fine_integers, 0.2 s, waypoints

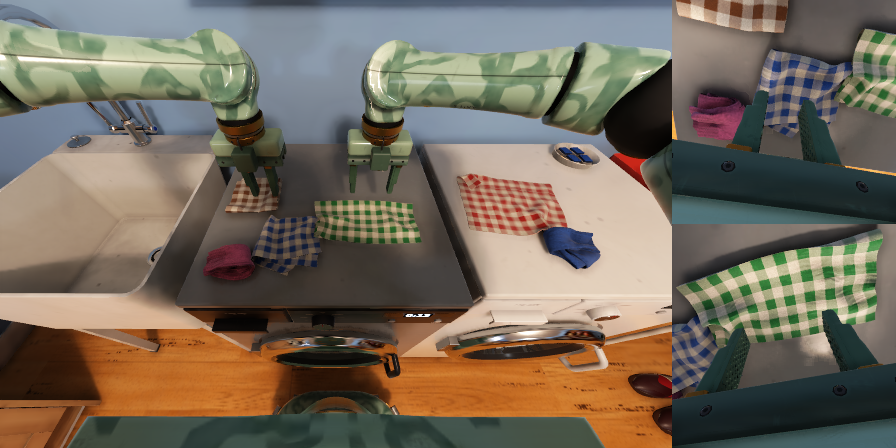R 539 -77 963, 0 1 -100, -1 -100 -1, 70. L 513 147 979, -1 -1 -100, -1 -100 1, 30. Base. Head 0 52. Camera 170 0 1297, 62 0 -78, 0 -100 0
53852,-7659,96322,-31350,206,42,6967,51284,14702,97894,31294,-170,-156,3019,0,0,0,9,9020

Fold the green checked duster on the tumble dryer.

53600,-7321,93137,-31348,190,41,6967,51297,14703,97875,31294,-167,-160,3019,-3,-6,-1,39,9017
